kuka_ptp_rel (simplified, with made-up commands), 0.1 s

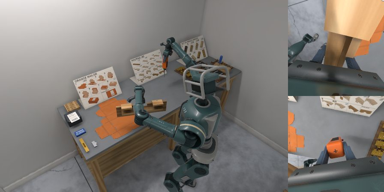R joints 108 63 -71 44 -107 108 165, 478 -623 361, 20 -3 -98, -11 -99 1, 42. L joints 99 3 -97 69 -80 88 -80, 498 -40 195, 0 1 -100, 56 -83 -1, 58. Torso joints 416. Base. Camera -1 985 1278, 31 -71 -64, -92 -39 -2

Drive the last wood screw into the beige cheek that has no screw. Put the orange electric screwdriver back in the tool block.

R: PTP_REL {A1 0.01, A2 0.09, A3 0.02, A4 0.12, A5 0.03, A6 0.03, A7 0.03}
R: GRIP(32.1)
L: PTP_REL {A1 0.03, A2 0.02, A3 0.01, A4 0.11, A5 0.00, A6 0.00, A7 0.08}
L: GRIP(17.8)
SET_base({forward 0.2, left -3.7, turn_left -0.27})
